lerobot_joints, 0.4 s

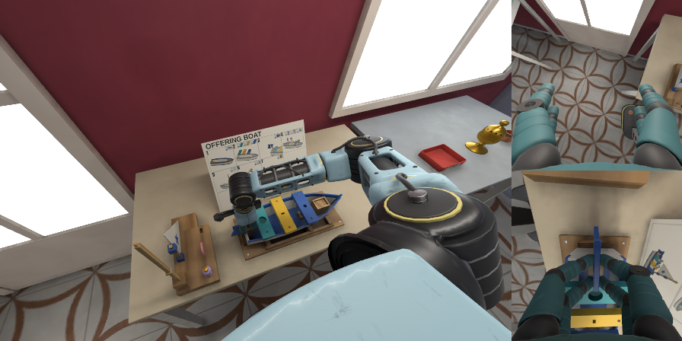R joints 49 52 -84 111 54 -76 77, 384 -198 114, 4 -3 -100, 97 -24 5, 1, tips 19 -8 130, 19 9 131, -19 8 131, -19 -10 130. L joints 117 100 -85 123 -95 97 -70, 401 450 496, 44 13 -89, 3 -99 -13, 112, tips 19 66 131, 19 -66 131, -19 -66 131, -19 66 131. Torso joints 910. Base. Camera 116 -44 756, 52 -38 -76, -59 -81 0
{"right_j1.pos": 49.4, "right_j2.pos": 52.5, "right_j3.pos": -83.7, "right_j4.pos": 111.4, "right_j5.pos": 54.0, "right_j6.pos": -75.6, "right_j7.pos": 76.8, "right_grip.pos": 1, "right_thumb_x.pos": 18.8, "right_thumb_y.pos": -8.4, "right_thumb_z.pos": 130.1, "right_index_x.pos": 18.6, "right_index_y.pos": 9.0, "right_index_z.pos": 130.7, "right_middle_x.pos": -18.6, "right_middle_y.pos": 7.6, "right_middle_z.pos": 130.8, "right_ring_x.pos": -18.6, "right_ring_y.pos": -9.7, "right_ring_z.pos": 130.5, "left_j1.pos": 116.7, "left_j2.pos": 99.9, "left_j3.pos": -85.3, "left_j4.pos": 122.7, "left_j5.pos": -94.5, "left_j6.pos": 97.1, "left_j7.pos": -69.7, "left_grip.pos": 100, "left_thumb_x.pos": 18.6, "left_thumb_y.pos": 66.1, "left_thumb_z.pos": 131.0, "left_index_x.pos": 18.6, "left_index_y.pos": -66.1, "left_index_z.pos": 131.0, "left_middle_x.pos": -18.6, "left_middle_y.pos": -66.1, "left_middle_z.pos": 131.0, "left_ring_x.pos": -18.6, "left_ring_y.pos": 66.1, "left_ring_z.pos": 131.0, "t1.pos": 910.1, "forward.pos": 0.0, "left.pos": 0.0, "turn_left.pos": 0.0}

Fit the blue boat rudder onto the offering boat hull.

{"right_j1.pos": 48.3, "right_j2.pos": 51.5, "right_j3.pos": -84.3, "right_j4.pos": 109.4, "right_j5.pos": 52.8, "right_j6.pos": -74.1, "right_j7.pos": 76.6, "right_grip.pos": 0, "right_thumb_x.pos": 18.7, "right_thumb_y.pos": 13.8, "right_thumb_z.pos": 117.9, "right_index_x.pos": 18.6, "right_index_y.pos": -26.2, "right_index_z.pos": 105.1, "right_middle_x.pos": -18.6, "right_middle_y.pos": -26.6, "right_middle_z.pos": 104.5, "right_ring_x.pos": -18.6, "right_ring_y.pos": 25.4, "right_ring_z.pos": 105.0, "left_j1.pos": 116.7, "left_j2.pos": 99.8, "left_j3.pos": -85.3, "left_j4.pos": 122.7, "left_j5.pos": -94.5, "left_j6.pos": 97.1, "left_j7.pos": -69.6, "left_grip.pos": 100, "left_thumb_x.pos": 18.6, "left_thumb_y.pos": 66.1, "left_thumb_z.pos": 131.0, "left_index_x.pos": 18.6, "left_index_y.pos": -66.1, "left_index_z.pos": 131.0, "left_middle_x.pos": -18.6, "left_middle_y.pos": -66.1, "left_middle_z.pos": 131.0, "left_ring_x.pos": -18.6, "left_ring_y.pos": 66.1, "left_ring_z.pos": 131.0, "t1.pos": 910.1, "forward.pos": -0.1, "left.pos": -0.2, "turn_left.pos": 0.0}
